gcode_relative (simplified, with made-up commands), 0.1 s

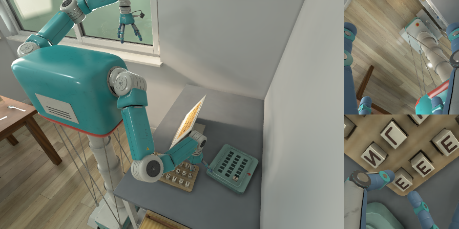R 88 -542 44, -1 0 -100, 100 1 -1, 28, tips 0 -21 123, 96 0 108, 0 20 124, -96 0 108. L 418 -16 567, 0 0 -100, 0 -100 0, 126, tips 0 73 123, 73 0 123, 0 -73 123, -73 0 123. Base. Camera -476 -656 894, 70 30 -65, 39 -92 0

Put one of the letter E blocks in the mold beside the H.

T1 G91 G1 X0.1 Y0.3 Z-3.8 A0.0 B0.0 C0.0 S28.2
